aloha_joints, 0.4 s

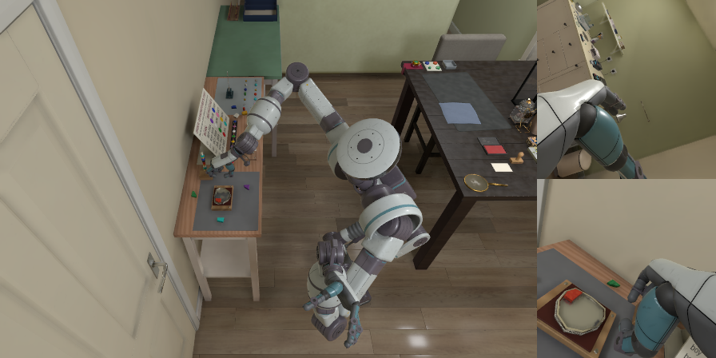R joints 2 116 29 124 57 -52 78, 721 -359 89, 15 -3 -99, 98 -16 15, 19, tips 24 31 133, 25 86 136, 9 54 93. L joints 76 24 10 142 -53 -99 103, 523 554 419, 77 62 17, 61 -79 11, 119, tips 21 13 152, 30 -130 154, 6 -130 154. Torso joints 290. Base. Camera 767 845 1434, -16 -63 -76, -97 25 -1
[1.332, 0.424, 0.166, 2.471, -0.919, -1.727, 1.794, 1.00, 0.021, 0.013, 0.152, 0.030, -0.130, 0.154, 0.006, -0.130, 0.154, 0.040, 2.033, 0.504, 2.159, 1.001, -0.916, 1.355, 0.16, 0.024, 0.031, 0.133, 0.025, 0.086, 0.136, 0.009, 0.054, 0.093, 0.290, 0.000, 0.000, 0.000]

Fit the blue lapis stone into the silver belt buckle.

[1.334, 0.424, 0.164, 2.470, -0.923, -1.730, 1.792, 1.00, 0.021, 0.013, 0.152, 0.030, -0.130, 0.154, 0.006, -0.130, 0.154, 0.224, 1.719, 0.377, 2.234, 0.763, -0.982, 1.181, 0.16, 0.024, 0.031, 0.133, 0.025, 0.086, 0.136, 0.009, 0.054, 0.093, 0.290, 0.000, 0.000, 0.000]
